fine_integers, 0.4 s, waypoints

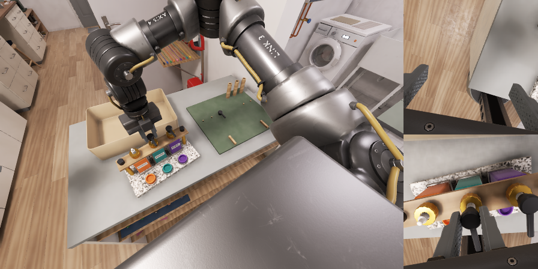R 476 -63 180, 0 0 -100, 5 -100 0, 24. L 523 357 268, 0 0 -100, 0 -100 0, 110. Base. Head -34 53. Camera 112 -42 605, 50 -34 -80, -56 -83 0
47619,-6341,18011,31388,855,45,2438,52275,35695,26800,-31415,2,7,11000,0,0,0,-5956,9224

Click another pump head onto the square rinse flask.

47624,-6382,16539,31389,852,35,38,52276,35686,26797,-31415,1,5,11000,-1,1,1,-5949,9221
